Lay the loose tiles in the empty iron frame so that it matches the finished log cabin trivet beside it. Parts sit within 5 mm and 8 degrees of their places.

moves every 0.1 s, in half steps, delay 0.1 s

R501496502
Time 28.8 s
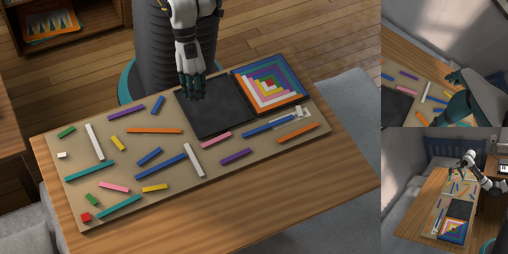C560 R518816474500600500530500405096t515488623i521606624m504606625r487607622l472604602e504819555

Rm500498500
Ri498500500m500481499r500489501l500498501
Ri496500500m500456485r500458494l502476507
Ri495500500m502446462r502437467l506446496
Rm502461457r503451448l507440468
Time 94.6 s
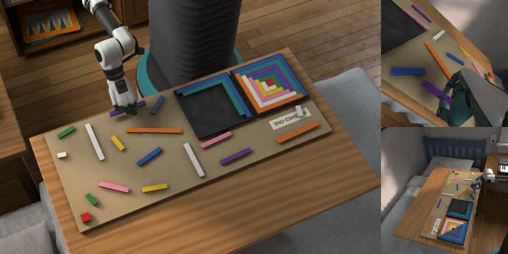C560 R467882490500600500548500412004t518532607i518559608m507544564r490541557l479540552e428827587

R571466530500450500500
R582474535500440500500m500501499r500501499l500501499
R589484539500436500500
R591492540502436500500
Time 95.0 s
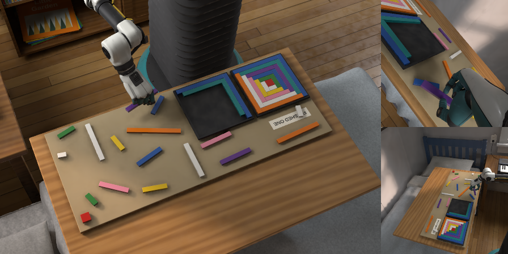C560 R480877496499600499575500433005t518532607i518559608m507545563r490542556l478542551e428826585

R591496540502436499500
R592496538500436498500
R590496537500434500500
R590496537500434500500
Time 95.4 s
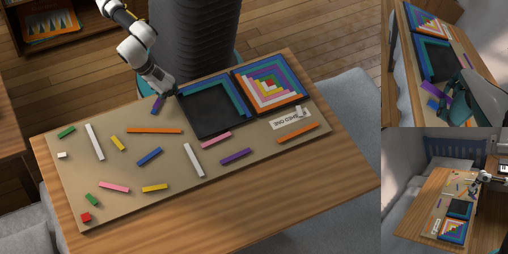C560 R497876503500600499595500470005t518532607i518559608m507545563r490542556l478542551e440836581

R589496539502436500500
R585496538500440500500
R572496533500450500500
R550496523500462500500
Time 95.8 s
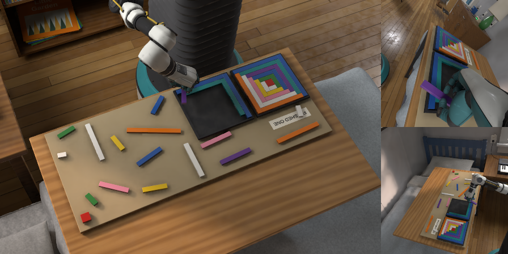C560 R514876510500600499599500512005t518532607i518559608m507545563r490542556l478542551e460845576

R528496513
R509496506500492500500
hold
R500496502
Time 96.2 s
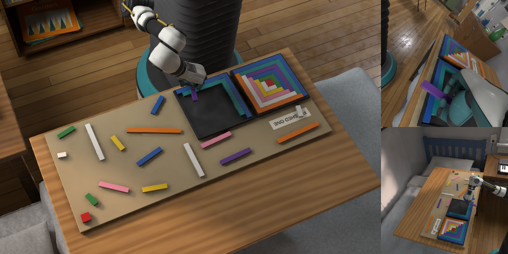C560 R519876512500600500597500525005t518532607i518559608m507545563r490542556l478542551e470847574

hold
B501500505
B505499519
B510498537
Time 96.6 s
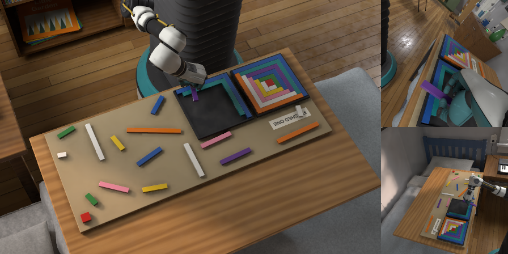C560 R520876511500600499597500526005t518532607i518559608m507545563r490542556l478542551e470847574

B514498551
B516498556
B514498551
B510499538
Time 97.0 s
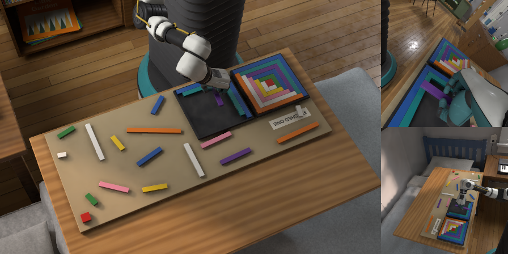C560 R542876506500600500592500539005t518532607i518559608m507545563r490542556l478542551e482847563

R499494506500500500500 B504500518
hold
hold
hold
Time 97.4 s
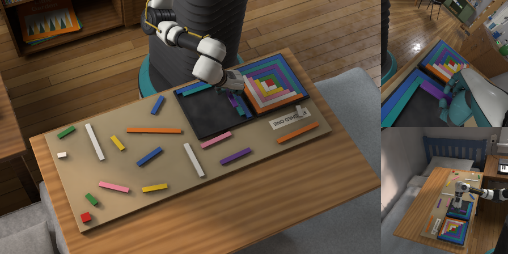C560 R550876506500600500590500543005t518532607i518559608m507545563r490542556l478542551e488847558

hold
hold
hold
hold
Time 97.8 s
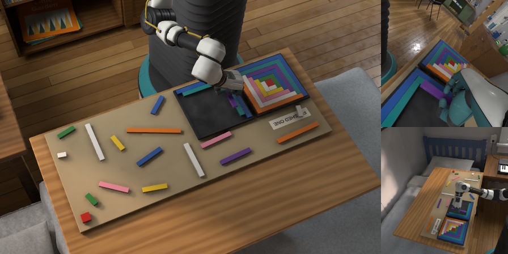C560 R550876506500600500590500543005t518532607i518559608m507545563r490542556l478542551e489847558

Rt499507496r500501500
hold
hold
R501506502
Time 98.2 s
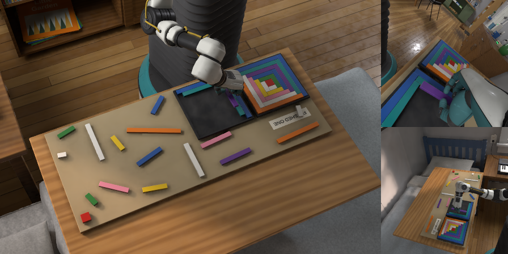C560 R549876506500600500590500543005t517532607i518559608m507545563r490543556l478542551e489847558

R502512500
R501516502
R502512500
hold
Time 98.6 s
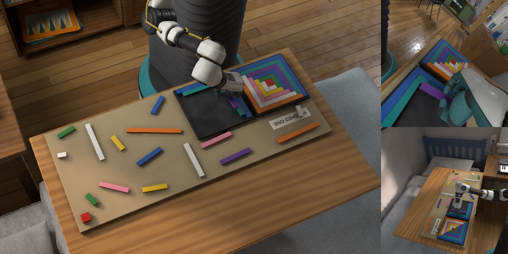C560 R550879506500600500590500543005t517532607i518559608m507545563r490543556l478542551e489848558

R500500502
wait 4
R500496502
hold
hold
R500506502507502504500
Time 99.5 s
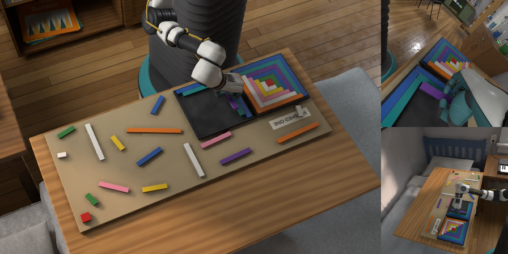C560 R550880506500600500590500543005t517532607i518559608m507545563r490543556l478542551e490848559

R501514502513504507500
R502520500511504507500
R502520500
R501514504
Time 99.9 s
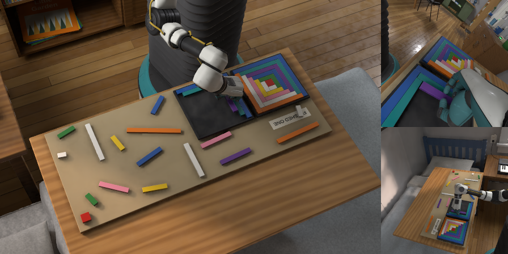C560 R550883506497600506591500541005t517532607i518559608m507545563r490543556l478542551e493848558

R500508506
R504500507
R505498505t500505497i501494497
Rt500502499i500498499
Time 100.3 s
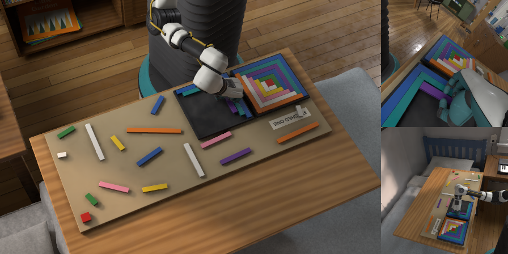C560 R550885506497600506591501541005t517532607i518559608m507545563r490543556l478542551e493848559

Rt500499500i500501500
R501498502t500496500i500503500
Rt500494500i499506500
Rt500496500i499507500m500499505r500498503l501498503
